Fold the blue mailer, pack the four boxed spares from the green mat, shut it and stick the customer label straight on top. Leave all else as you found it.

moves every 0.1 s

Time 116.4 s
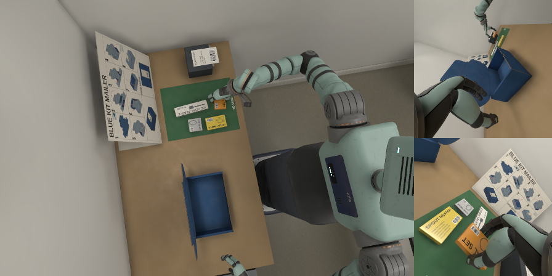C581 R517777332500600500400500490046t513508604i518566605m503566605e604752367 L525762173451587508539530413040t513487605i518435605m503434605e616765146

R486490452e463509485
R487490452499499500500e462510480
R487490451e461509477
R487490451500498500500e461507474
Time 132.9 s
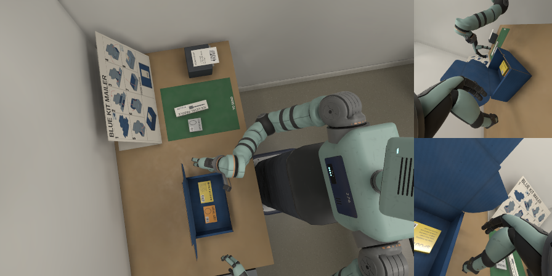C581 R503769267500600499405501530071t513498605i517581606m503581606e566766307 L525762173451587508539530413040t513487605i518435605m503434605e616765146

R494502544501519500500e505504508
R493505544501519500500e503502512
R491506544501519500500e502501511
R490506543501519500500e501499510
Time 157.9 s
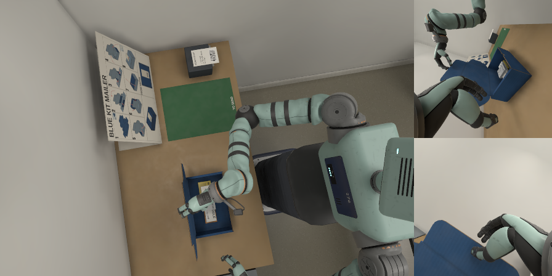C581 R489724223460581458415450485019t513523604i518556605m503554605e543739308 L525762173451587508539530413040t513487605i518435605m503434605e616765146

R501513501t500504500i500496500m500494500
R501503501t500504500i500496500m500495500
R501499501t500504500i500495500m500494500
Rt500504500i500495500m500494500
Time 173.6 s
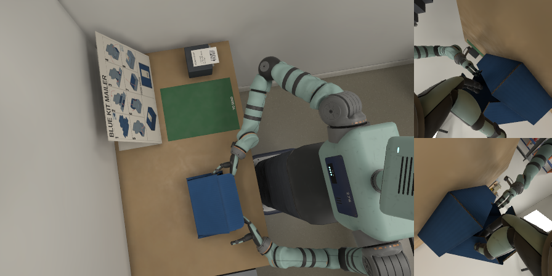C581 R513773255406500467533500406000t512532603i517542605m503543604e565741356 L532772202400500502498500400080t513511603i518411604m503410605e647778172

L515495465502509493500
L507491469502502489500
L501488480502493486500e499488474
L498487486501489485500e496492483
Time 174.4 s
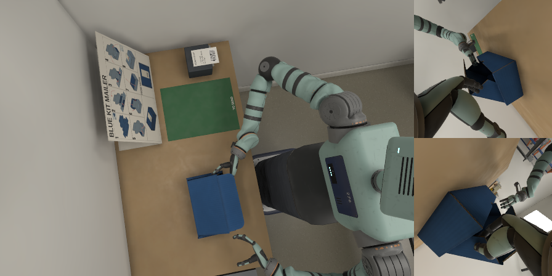C581 R513773255406500467533501406000t512532603i517542605m503543604e565740356 L534766184408538489514505401080t513511603i518411604m503410605e643771153

L484489498502488485500
L480489502502489485500
L478490504502489485500
L477490504502488484500
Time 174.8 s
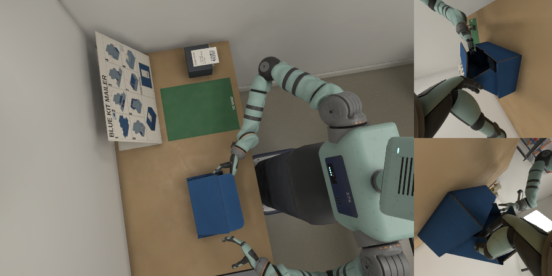C581 R513773255406500467533500406000t512532603i517542605m503543604e565741356 L525763183423559476531502405080t513511603i518411604m503410605e625771153

L477489504502489484500e449490505
L477489503502489485500e450487507
L477490504501489485500
L476490504501489485500
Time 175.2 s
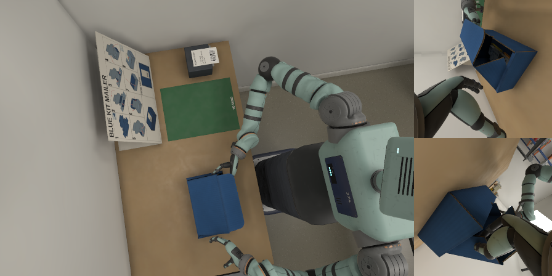C581 R513773255406500467533500406000t512532603i517542605m503543604e565741356 L516760184441574467545496411080t513511603i518411604m503410605e603765155

L477490504502489485500
L479493506502489485500
L481495509501489485500
L484499515501489486500
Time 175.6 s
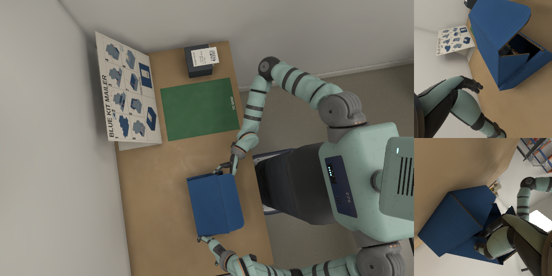C581 R513773255406500467533500406000t512532603i517542605m503543604e565741356 L506757187470587461559484420080t513511603i518411604m503410605e585755160

L488503520502489486500
L490506522502489485500e475486526
Ri500487493m500497498 L490506522501489485500e477485528
L490506523501489486500
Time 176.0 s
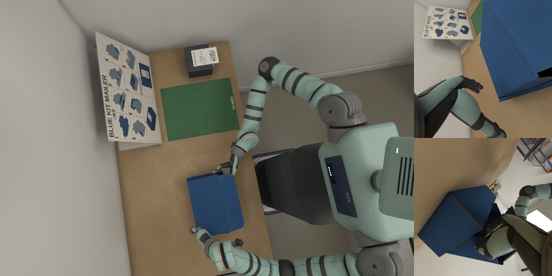C581 R513773255406500467533500406000t512532603i516542605m503543604e565741356 L501760196498592460566471431080t513511603i518411604m503410605e573748170

L490507523502489486500e479477520
L490507522502490486500e478470514
L490507521502490486500e479466515
L490507519502490487500e481469522
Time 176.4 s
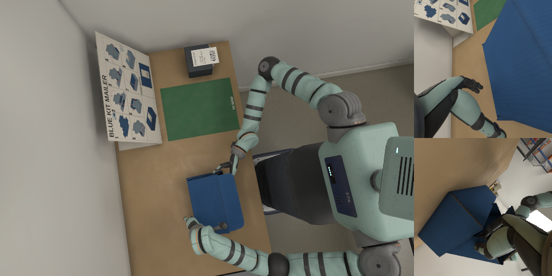C581 R513773255406500467533500406000t512532603i516542604m503543604e565740356 L497764206525590464568457441080t513511603i518411604m503410605e563736178

L492508518502490488500e485473527
L498512516501493492500
L503515511501497497500
L506518508501499499500
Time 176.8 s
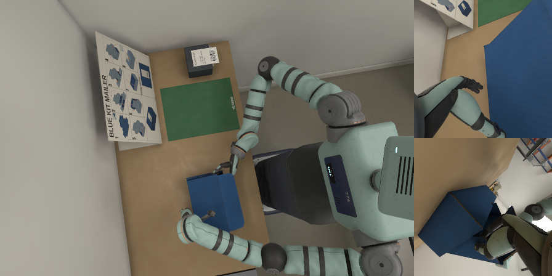C581 R513773255406500467533500406000t512532603i516542604m503543604e565741356 L495770213541586468568449448080t513511603i518411604m503410605e559729187

L506517505
L505510503
L503502501
hold
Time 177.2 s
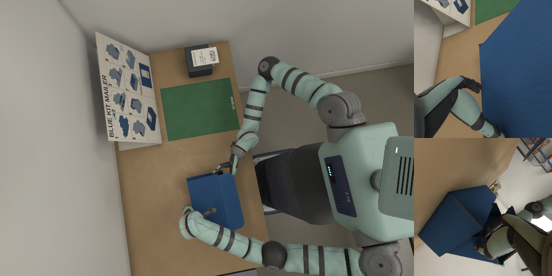C581 R513773255406500467533500406000t512532603i516542604m503543604e565741356 L496775215541586469568448448080t512512603i518411604m503410605e560732188

hold
L502499499
Lt501499501
Lt501498501
hold
Li500501500
Rt501514495m501497499 Lt502498500i500502500
Rt500506498i500494498m500499500 Li500503501
Rt500499500i500501500m499500500 Li500506502
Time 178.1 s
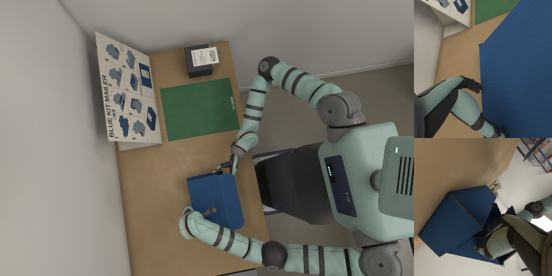C581 R513773255406500467533500406000t512531603i516542605m503543604e565741356 L496775215541586469568448448080t513511603i517412604m503410605e560732188

Ri500501500m500501500 Li500508503
Rt500499500i500502500m500502500 Lt501498500
Rt500498500i500502500m500503500 Lt500499501i500505501
Rt500496500i500503500m500504500 Lt499501500
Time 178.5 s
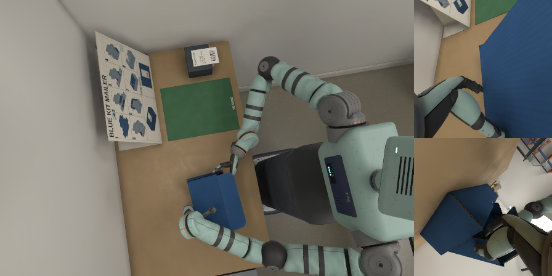C581 R513773255406500467533500406004t511529603i516545605m503546604e565741356 L496775215541586469568448448080t514510603i517419606m503410605e560732188

Rt501492500i500511500m500510500
Rt501494501i501510501m500509501
Ri501508501m500507501
Li501498500
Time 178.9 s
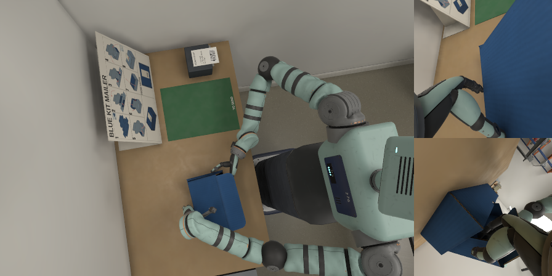C581 R513773255406500467533500406021t512522604i517555606m503556605e565741356 L496775215541586469568448448080t513510603i517420606m503410605e560732188

Ri501502500 Li501497499
Li501495499
Lt500499500i500493499
hold
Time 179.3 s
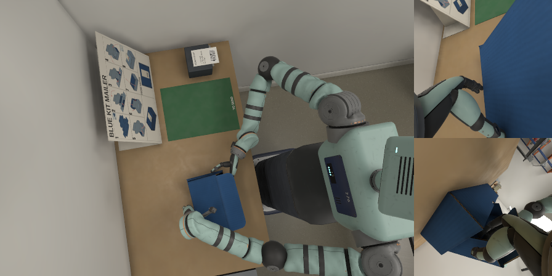C581 R513773255406500467533500406022t512522604i517557606m503556605e565741356 L496775215541586469568448448080t513510603i518412605m503410605e560732188

R508498502500498500500 Lt500498500
R516498506500496500500
R522498509500494500500 Lt501498500i500498499
R525497511500493500500 Lt501497500
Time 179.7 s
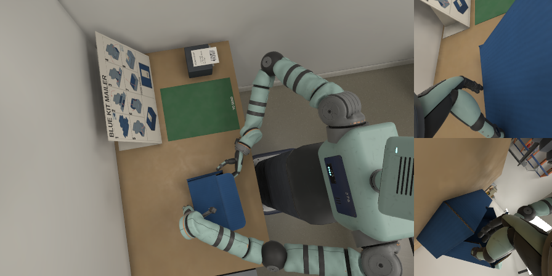C581 R520773258408500460540500408022t512522604i517557606m503556605e568738360 L496775215541586469568448448080t512508603i518414605m503410605e560732188

R517495522500492497500 Lt502497501
R504494536500490494500 Lt502497501
R498484533501493495500 Lt502498501
R497470520501498499500
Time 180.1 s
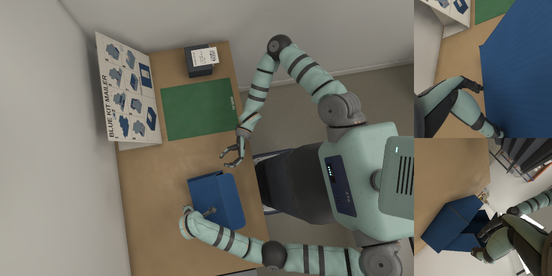C581 R522768271413507451549498413022t512522604i517557606m503556605e570724368 L496775215541586469568448448080t512508603i518414605m503410605e560732188

R500464502500503500500e503477508
R505464485500506500500 Lt503499500
R509473471500508499500 Lt503499500
R512483462500509499500e479519481
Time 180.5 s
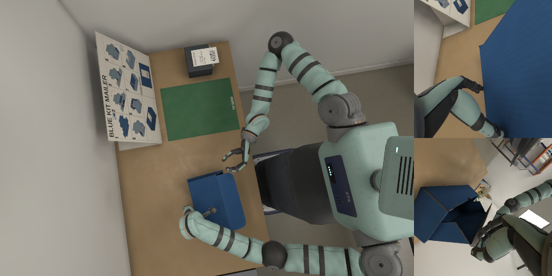C581 R524755263409507460540497409022t512522604i517557606m503556605e570720369 L496775215541586469568448448080t513507603i518414605m503410605e560732188

R512491457501510498500e467522469
R512496455502510497500e465527460
R513499456503508495500e468527456
R513500459504507491500
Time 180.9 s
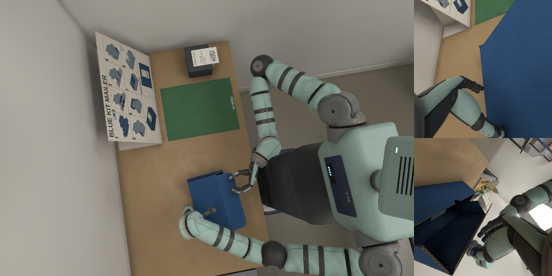C581 R529754245405514473527498404022t512522604i517557606m503556605e556731353 L496775215541586469568448448080t514507603i518414605m503410605e560731188

R513501461505506488500
R513502463504505486500
R509501474503503489500
hold
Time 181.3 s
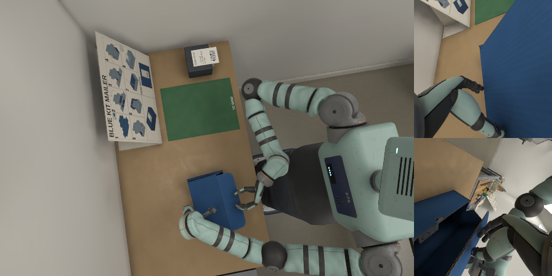C581 R533755232407531480521500402022t512522604i517556605m503556605e548739334 L496775215541586469568448448080t514507603i518414605m503410605e560731188

R501499499 Lt501499500
hold
R501499500
Ri501500500 Lt501499500
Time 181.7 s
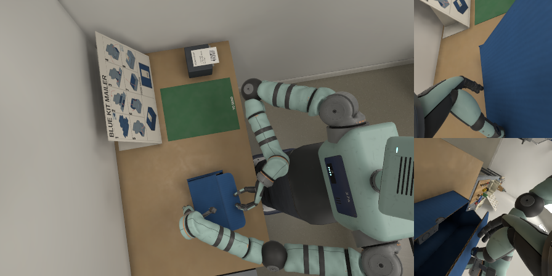C581 R533755232407531480521500402022t512522604i517557605m503556605e548739333 L496775215541586469568448448080t514507603i518414605m503410605e560732188

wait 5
Lt500499500
hold
hold
hold
hold
Ri500500499
hold
hold
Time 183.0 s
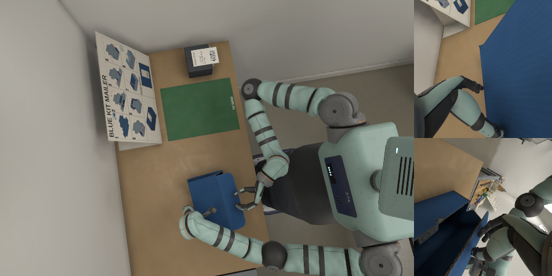C581 R533756232407531480521500402022t512522604i518556605m503556605e548739333 L496775215541586469568448448080t513506603i518413605m503410605e560732188

Ri500500501
Lt501500500
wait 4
Ri499501500
hold
hold
